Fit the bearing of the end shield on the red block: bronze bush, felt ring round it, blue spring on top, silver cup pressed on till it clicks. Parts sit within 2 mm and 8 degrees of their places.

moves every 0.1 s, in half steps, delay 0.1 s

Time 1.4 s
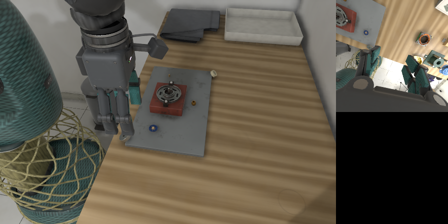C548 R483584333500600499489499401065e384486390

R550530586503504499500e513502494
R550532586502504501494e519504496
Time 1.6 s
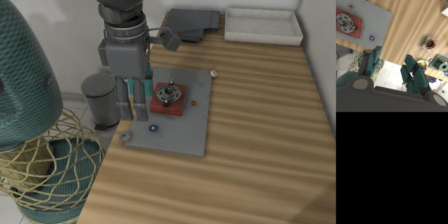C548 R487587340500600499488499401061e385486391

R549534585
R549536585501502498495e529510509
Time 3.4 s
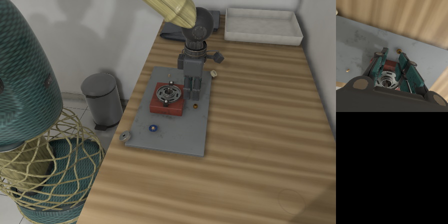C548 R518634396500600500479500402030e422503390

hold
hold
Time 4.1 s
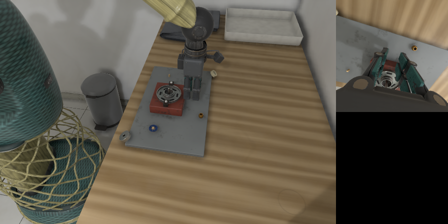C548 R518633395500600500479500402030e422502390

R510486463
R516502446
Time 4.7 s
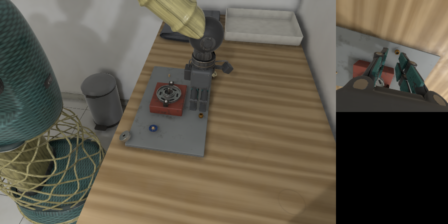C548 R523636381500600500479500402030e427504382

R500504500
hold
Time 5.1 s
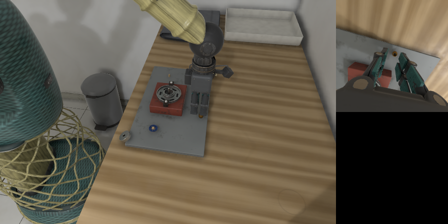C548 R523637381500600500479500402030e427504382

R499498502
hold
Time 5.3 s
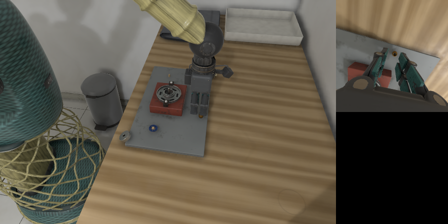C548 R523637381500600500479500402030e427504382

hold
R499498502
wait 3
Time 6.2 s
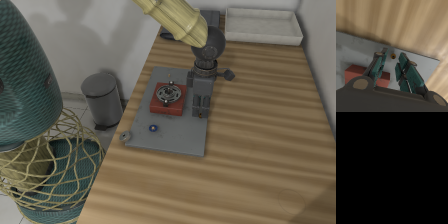C548 R525641380500600500479500402030e430506381

R501518498
R500512500
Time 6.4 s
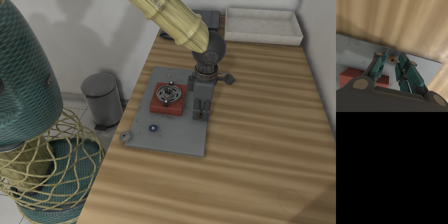C548 R525643380500600500479500402030e431507380

hold
hold
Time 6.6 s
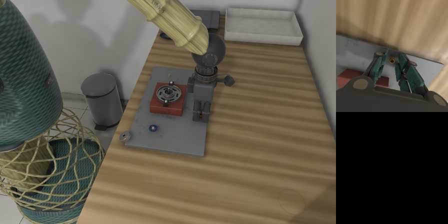C548 R525644379500600500479500402030e432507380

R500498500500500500470
hold
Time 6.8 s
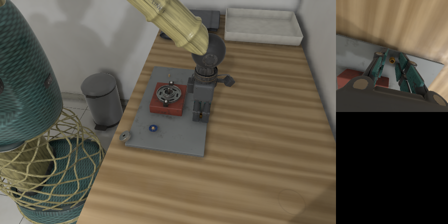C548 R525643379500600500479500402030e432507380

hold
hold
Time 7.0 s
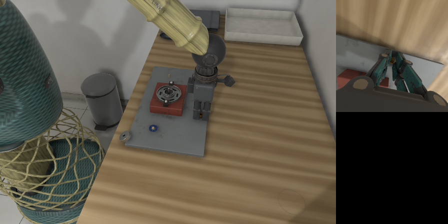C548 R525643379500600500479500402010e432507380

hold
hold
R499494502
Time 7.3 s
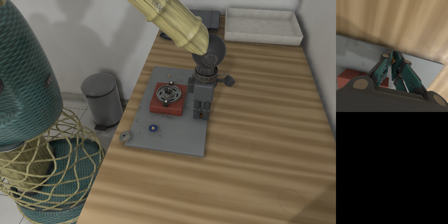C548 R525643379500600500479500402010e432507380

R497484501
R492464505
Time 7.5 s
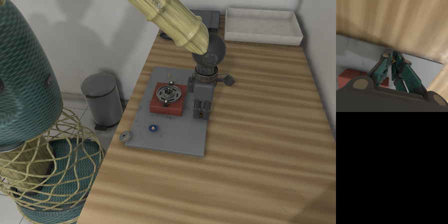C548 R525641380500600500479500402010e431507380

R482444512
R465436525
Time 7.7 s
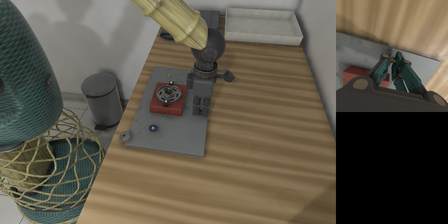C548 R523636381501600500479500402010e427504381

R450442536
R438456545
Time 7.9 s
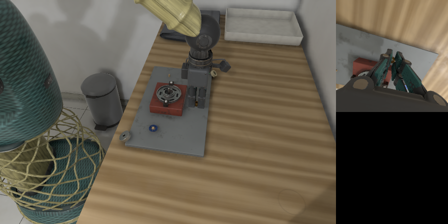C548 R518629385501600500479500402010e420499383

R432470549
R432484549
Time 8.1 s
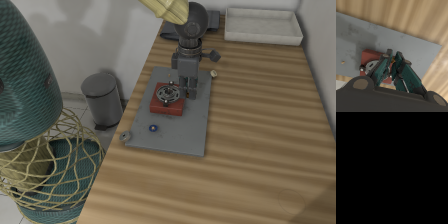C548 R510626390501600500479500402010e412496387

R435492546e451478498
R450502536e469484486
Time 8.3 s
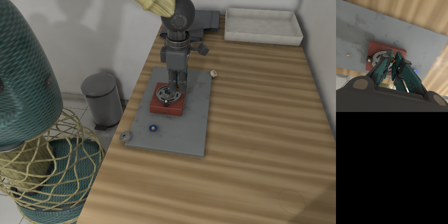C548 R503625395501600500479500402010e406493388

R468508522
R487508512
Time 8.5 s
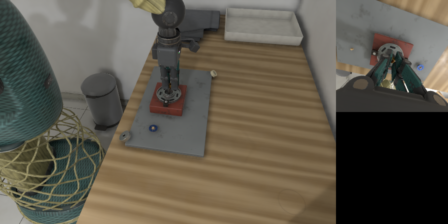C548 R499626398501600500479500402010e404492387

hold
hold
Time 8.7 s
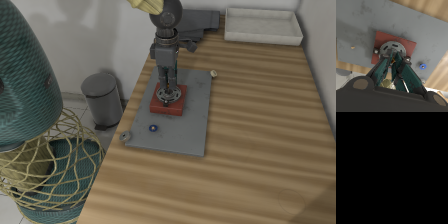C548 R499626398500600500479500402010e404492388

hold
hold
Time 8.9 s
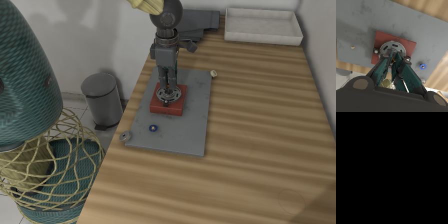C548 R499626398500600500479500402010e404492387

hold
hold
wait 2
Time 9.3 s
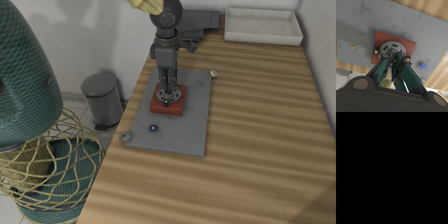C548 R499626398500600500479500402010e404492387

hold
R501502498
R501506498
R501510498
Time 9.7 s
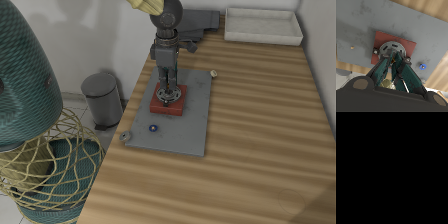C548 R499627398500600500479500402010e405493387

R498510499
R498510499
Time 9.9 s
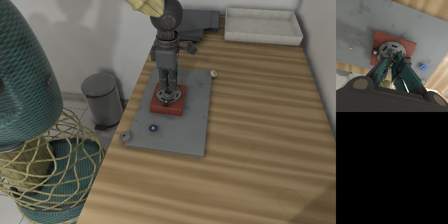C548 R499628398500600500479500402010e406493387

R500512500
R500512500
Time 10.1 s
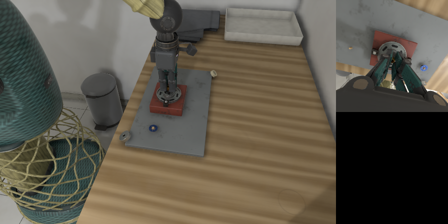C548 R499630398500600500479500402010e406493387

R500510500
R500510500
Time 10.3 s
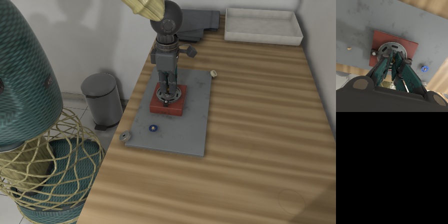C548 R498631398500600500479500402010e407494387

R500508500
hold
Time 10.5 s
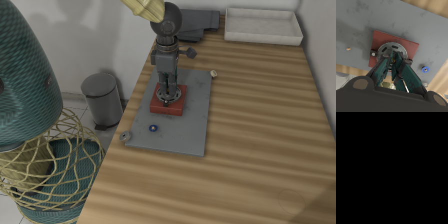C548 R498632398500600500479500402010e408494388

R500500500500500500510
hold
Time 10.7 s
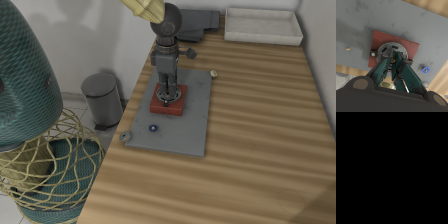C548 R498632398500600500479500402015e408494388

hold
hold
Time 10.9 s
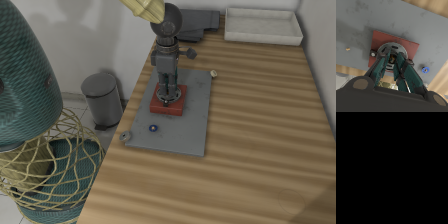C548 R499632398500600500479500402020e408494387

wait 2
R500492500
R503482503
R515462510500500506500
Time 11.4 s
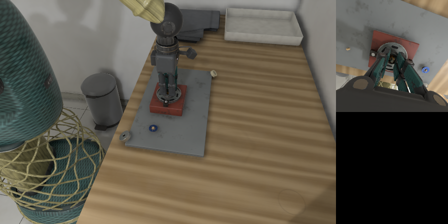C548 R499630398500600500479500402020e407493387

R529448520501500513522
R549450534504500519500
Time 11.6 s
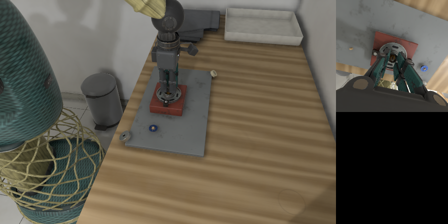C548 R502624400495600501479500402025e408494387

R564462544505500521500
R574480552505498521500
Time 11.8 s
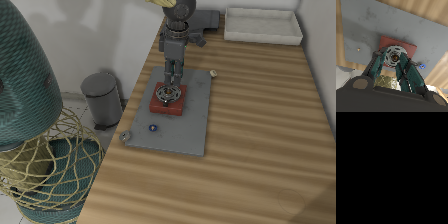C548 R507620404490599502479500402042e415497387

R576492557505498521500
R576502557505500521500
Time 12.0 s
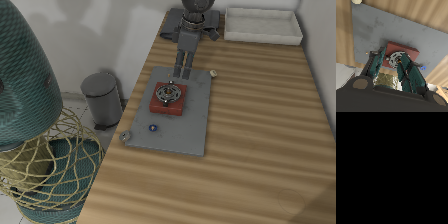C548 R517618411479598504480499402042e424504388

R575510557505500521500
R574518559507500522500
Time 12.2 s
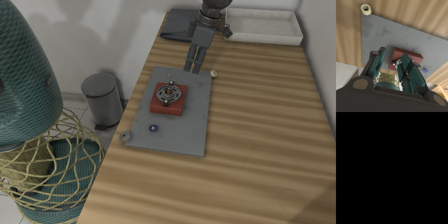C548 R525619417471596505480499402042e435512390

R574526559507500522500
R571536555505500521500
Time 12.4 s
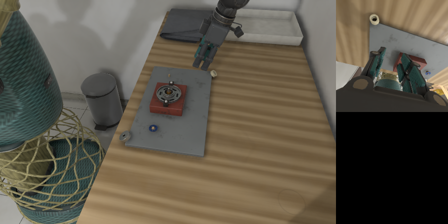C548 R533621423463593507480500402042e446523391

R565544555505500521500
R553556552505498521500e590626494
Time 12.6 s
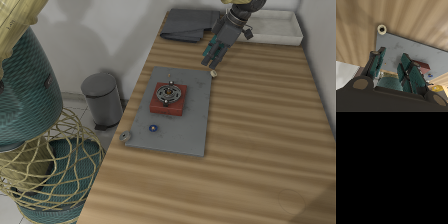C548 R541626429456589508481499402042e456536393

R541564544505500519500e577622489
R522556526505500515500
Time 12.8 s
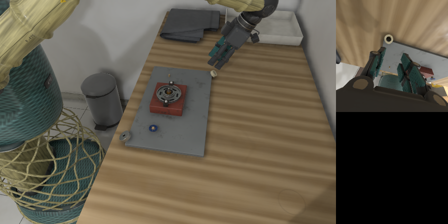C548 R544631433450586509481499402042e464549392

R505542515505500510500
R497520507
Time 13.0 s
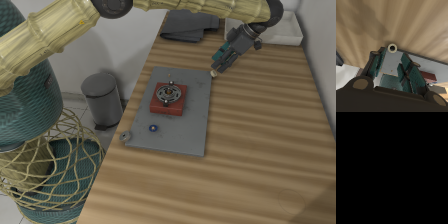C548 R546637436446583510482500402042e468556392

hold
hold
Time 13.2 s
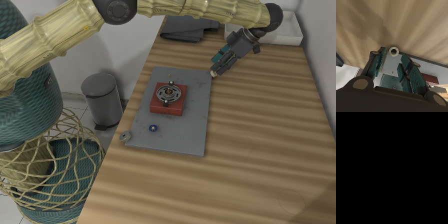C548 R546638436445583511481500402042e468556392

hold
hold
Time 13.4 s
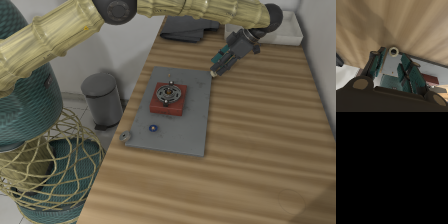C548 R546638436445583511481500402042e468556392

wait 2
R493508502
R487516501
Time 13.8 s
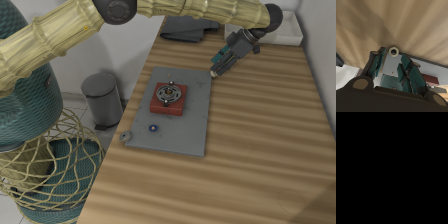C548 R545639436445583511481500402042e468556392

R485518501
R489516500
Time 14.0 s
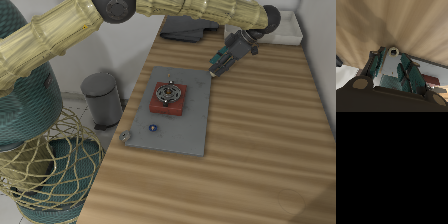C548 R544641436445583511481500402042e467555392

R493512502
R495508502
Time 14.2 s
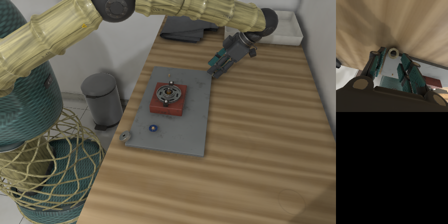C548 R543643436445583511481500402042e467554392

R496502500
hold
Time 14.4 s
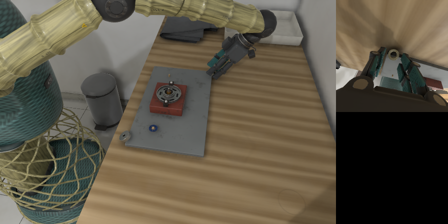C548 R542643436445583511481500402042e467554392

hold
R500500500500500500481
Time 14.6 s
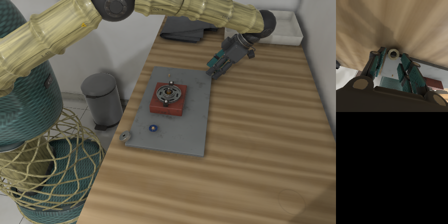C548 R542643436445583511481500402042e467554392

hold
hold
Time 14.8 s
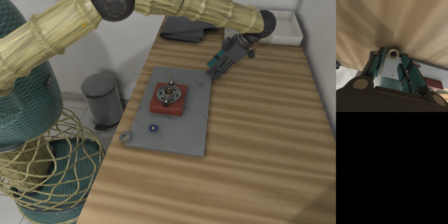C548 R542643436445583511481500402027e467554392

hold
hold
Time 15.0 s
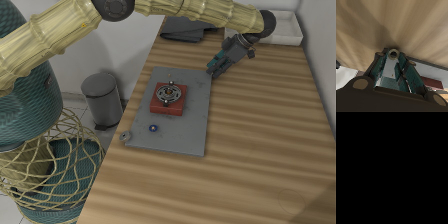C548 R542643436445583511481500402027e467554392

hold
R502492501500500500495
R501482498498500499500
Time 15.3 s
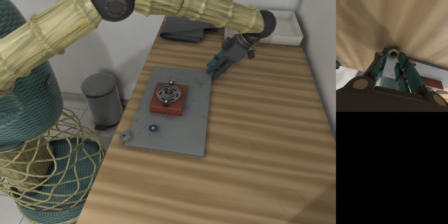C548 R543642436445583511481500402027e467554392

R491462486497500490500
R477444472496500481500
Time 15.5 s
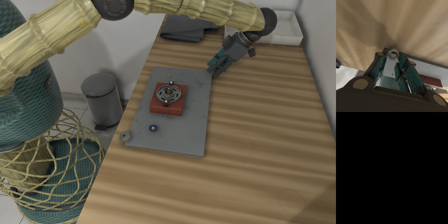C548 R542639435447584510481500402027e464549391

R456440457496500477500e436382454
R438450448495500474500e420372446
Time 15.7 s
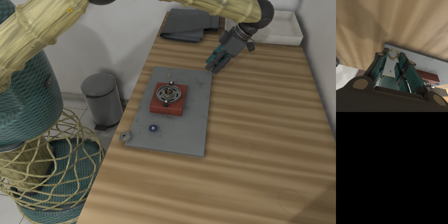C548 R538632431455589509481500402027e458536387

R430462443494500472500e406374460
R424470443494498472500e397384473
